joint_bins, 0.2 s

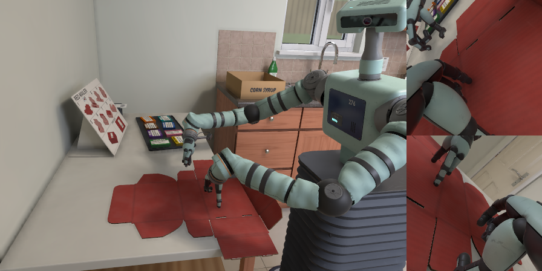R joints 51 38 -28 61 121 -72 -49, 606 -171 835, 12 33 -94, 31 88 35, 28, tips 13 11 91, 13 68 91, 5 36 63. L joints 57 24 -43 73 90 -75 -14, 545 9 810, 1 0 -100, -24 97 0, 62, tips 13 12 102, 13 -89 103, 5 -36 62. Torso joints 228. Base. Camera 748 828 1359, -18 -91 -36, -98 18 5

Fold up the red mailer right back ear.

126 126 134 117 135 125 115 90 128 128 128 128 128 128 128 128 128 128 128 128 128 128 128 128 150 128 128 128 128 128 128 128 128 128 128 128 128 128
